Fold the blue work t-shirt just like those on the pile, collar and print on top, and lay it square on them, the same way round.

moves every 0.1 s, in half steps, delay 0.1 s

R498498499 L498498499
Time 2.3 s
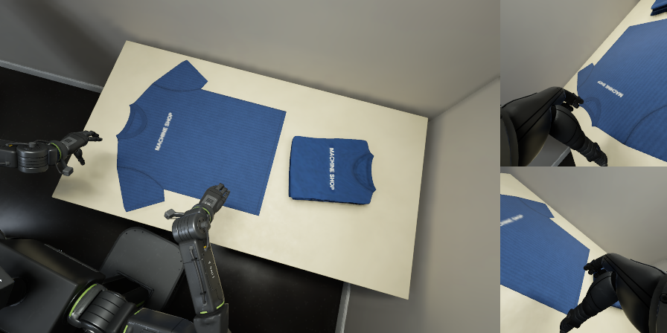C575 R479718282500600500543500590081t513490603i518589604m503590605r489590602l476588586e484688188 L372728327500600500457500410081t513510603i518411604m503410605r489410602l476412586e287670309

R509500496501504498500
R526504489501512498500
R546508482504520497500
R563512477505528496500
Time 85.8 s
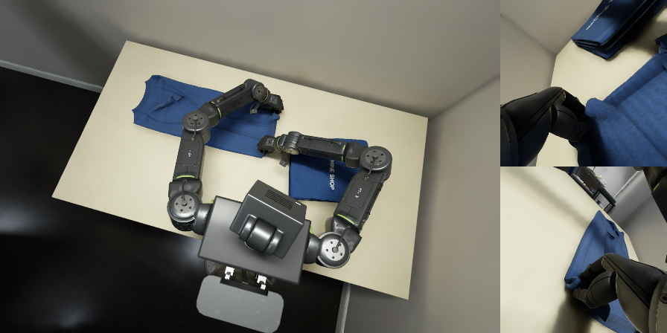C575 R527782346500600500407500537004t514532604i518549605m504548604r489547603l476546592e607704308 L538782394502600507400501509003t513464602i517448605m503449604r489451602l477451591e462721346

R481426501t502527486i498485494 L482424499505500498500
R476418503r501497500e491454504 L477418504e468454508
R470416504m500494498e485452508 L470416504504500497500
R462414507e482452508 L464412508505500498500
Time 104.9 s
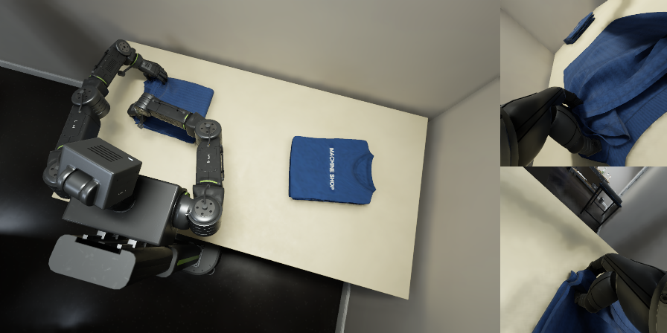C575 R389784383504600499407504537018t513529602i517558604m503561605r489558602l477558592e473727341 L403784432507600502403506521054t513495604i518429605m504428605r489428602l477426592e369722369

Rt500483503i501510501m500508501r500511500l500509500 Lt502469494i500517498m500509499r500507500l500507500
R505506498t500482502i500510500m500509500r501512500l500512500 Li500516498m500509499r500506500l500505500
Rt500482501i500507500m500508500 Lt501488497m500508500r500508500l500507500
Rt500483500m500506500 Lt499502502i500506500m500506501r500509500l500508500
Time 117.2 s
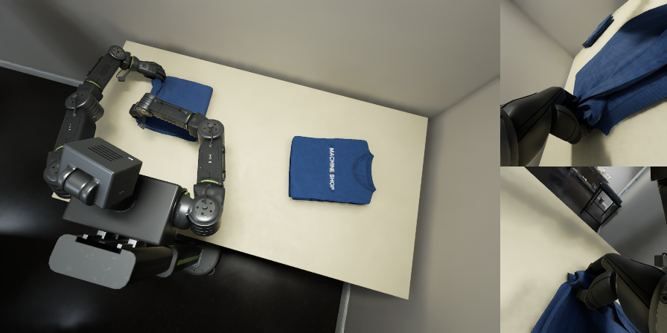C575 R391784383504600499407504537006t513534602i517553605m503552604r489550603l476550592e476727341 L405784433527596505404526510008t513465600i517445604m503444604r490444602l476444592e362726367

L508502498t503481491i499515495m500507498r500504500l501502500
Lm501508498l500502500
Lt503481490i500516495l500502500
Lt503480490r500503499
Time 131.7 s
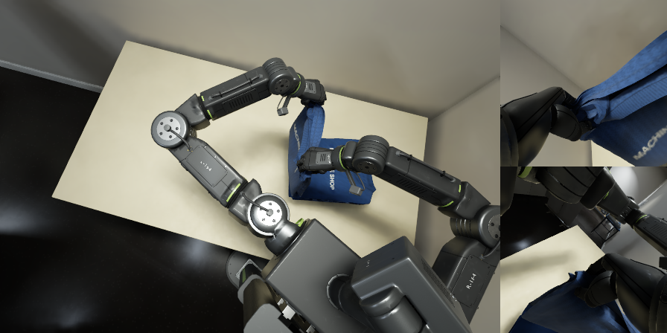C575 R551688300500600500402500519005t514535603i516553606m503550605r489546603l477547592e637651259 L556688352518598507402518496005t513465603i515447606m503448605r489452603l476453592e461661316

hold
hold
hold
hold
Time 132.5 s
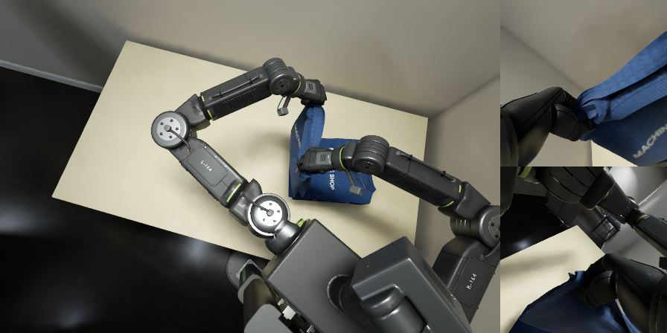C575 R551688300500600500402500519005t514535603i516553606m503550605r489546603l477547592e637651259 L556688352518598507402518496005t513465603i515447606m503448605r489452603l476453592e460661316

hold
hold
hold
hold
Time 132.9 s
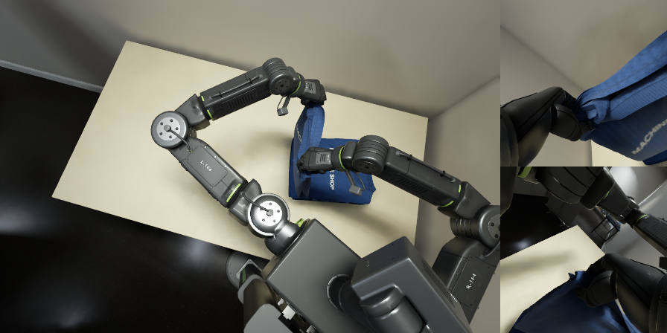C575 R551688300500600500402500519005t514535603i516553606m503550605r489546603l477547592e637651259 L556688352518598507402518496005t513465603i515447606m503448605r489452603l476453592e460661316

hold
hold
hold
hold
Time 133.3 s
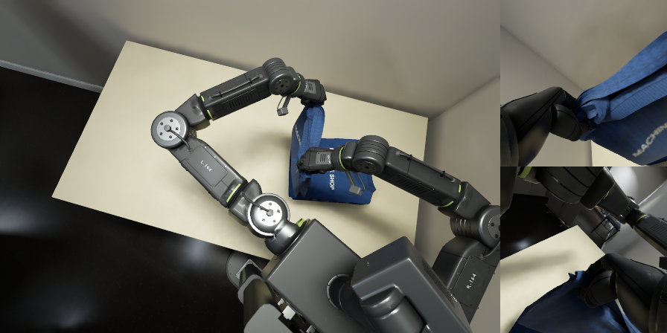C575 R551688300500600500402500519005t514535603i516553606m503550605r489546603l477547592e637651259 L556688352518598507402518496005t513465603i515447606m503448605r489452603l476453592e460661316

hold
hold
hold
hold
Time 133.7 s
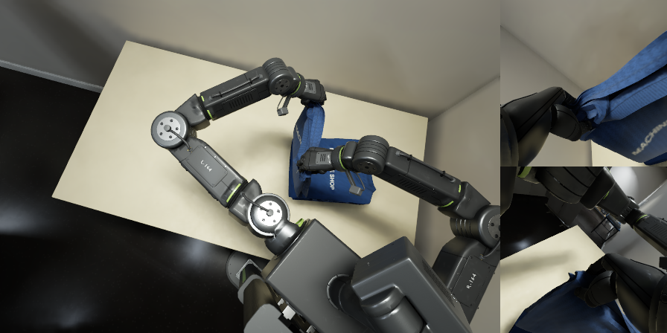C575 R551688300500600500402500519005t514535603i516553606m503550605r489546603l477547592e637651259 L556688352518598507402518496005t513465603i515447606m503448605r489452603l476453592e460661316

R491508500e491494504 L491506500
R485518503e485488508 L482516504
R478526506501498503500e481492510 L474524506
R476530507 L471528507
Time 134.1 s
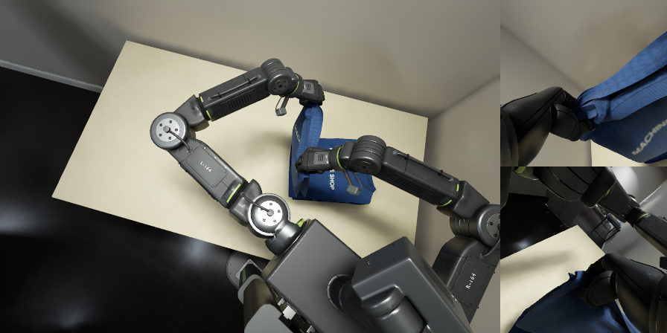C575 R549690300500600500402500519005t514535603i516553606m503550605r489546603l477547592e636650259 L554690352518598507402518496005t513465603i515447606m503448605r489452603l476453592e460661315

R477532508501498503500 L473532508
R478536506501498503500 L476534507
R484536505501498503500 L478536506
R486538504501498503500 L482536504
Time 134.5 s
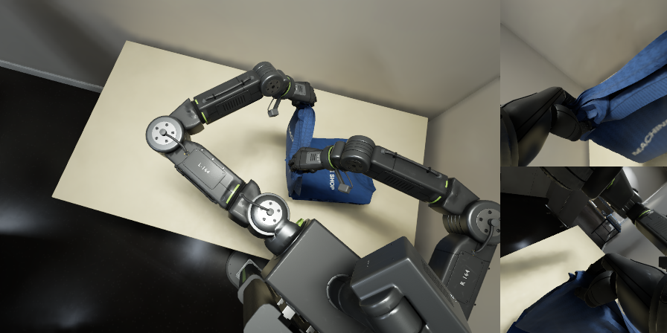C575 R546696302498600500402498518005t514535603i516553606m503550605r489546603l477547592e633651261 L550695354518598507402518496005t513465603i515447606m503448605r489452603l476453592e458661313

R490538501501498503500 L487538502
R496540498e500542504 L493538501
R506540497501500503500e504540502 L503538499502498501500
R516542495e511538497 L514538496
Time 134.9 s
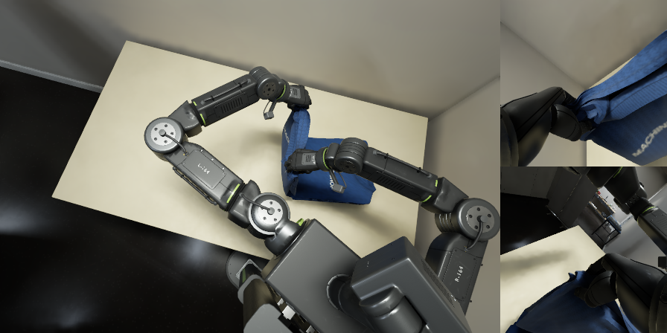C575 R544702303497600500401497517005t514535603i516553606m503550605r489546603l477547592e632656263 L548702355518598507402518496005t513465603i515447606m503448605r489452603l476453592e456661311

R529540493e522528489 L526540494
R541540492 L539540491501500503500
R549540493499500502500 L549540493
R557542492 L557540492501500503500
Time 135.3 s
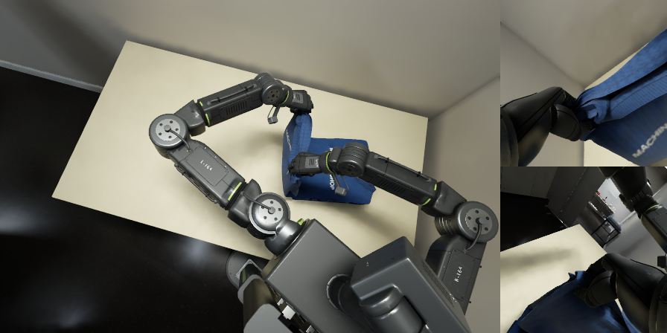C575 R549709303496600500402496517005t514535603i516553606m503550605r489546603l477547592e635661261 L552708355517598507402517495005t513465603i515447606m503448605r489452603l476453592e458662314

R562542490 L563542493501500503500
R564542491 L564542491
R562544490502500501500 L564544491501500503500
R559546491 L560544490
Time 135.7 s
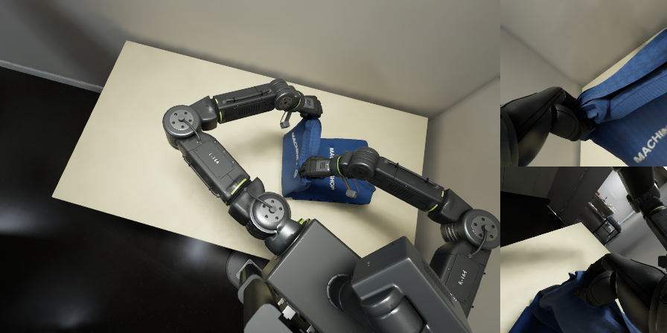C575 R558716302495600500402495517005t514535603i516553606m503550605r489546603l477547592e642667257 L562716354515599507401515495005t513465603i515447606m503448605r489452603l476453592e465664320

R558546490 L558544490503500504500
R555546491e527530471 L557546492503500504500
R555548491e528526470 L557546492502500505500
R555548491e525524470 L557548492
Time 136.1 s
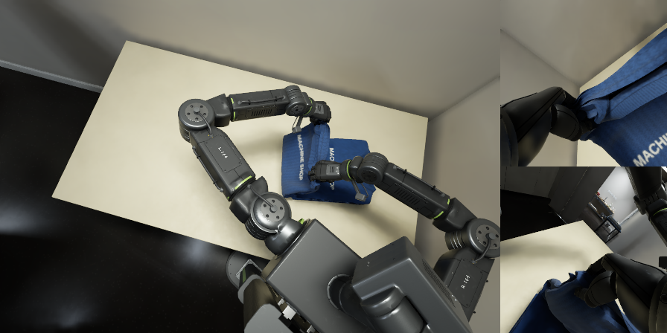C575 R567723301495600501402495517005t514535603i516553606m503550605r489546603l477547592e648672251 L571723353513599508401513496005t513465603i515447606m503448605r489452603l476453592e472667327

R555548491 L557546492502500505500
R557548492 L555546491
R555548491 L555546491502500505500
R554548493 L555546491
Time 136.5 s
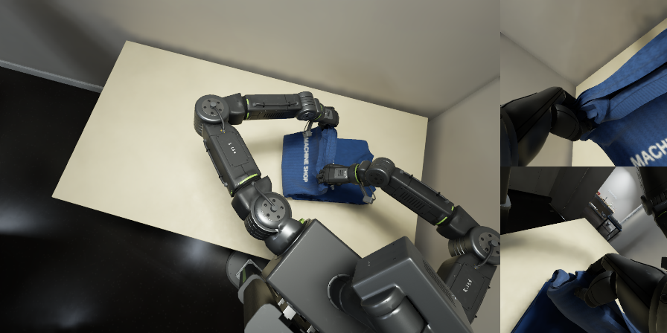C575 R576731300495600501402495517005t514535603i516553606m503550605r489546603l477547592e652676246 L580731353510599508401510496005t513465603i515447606m503448605r489452603l476453592e481671332

R554546493 L556546494502500505500
R554546493 L557544492e565522522
R554544493 L555544491502498505500
R554544493 L554544493
